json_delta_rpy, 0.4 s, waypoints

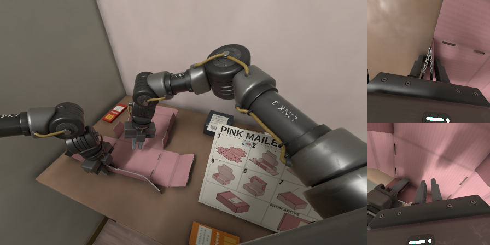R 532 92 70, -5 31 -95, 8 -94 -32, 13. L 489 219 14, 5 -2 -100, 90 -44 5, 30. Base. Camera 125 -19 595, 68 -15 -72, -22 -98 0

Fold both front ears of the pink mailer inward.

{"right": {"position": {"x": -98.7, "y": -29.3, "z": 50.0}, "rotation": {"roll": -8.3, "pitch": -2.8, "yaw": -34.0}, "grip": 0.46}, "left": {"position": {"x": -0.5, "y": 2.5, "z": -13.8}, "rotation": {"roll": 0.0, "pitch": 0.9, "yaw": 0.1}, "grip": 0.28}}
